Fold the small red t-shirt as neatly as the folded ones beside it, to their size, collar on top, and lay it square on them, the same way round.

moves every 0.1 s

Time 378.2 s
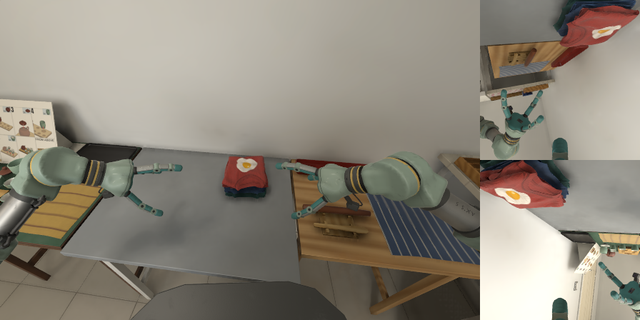C542 R541606336441566547425477438142t500418647i571541647m429541647e629589268 L446605338573560533447519582142t500582647i571459647m429459647e374599261

done
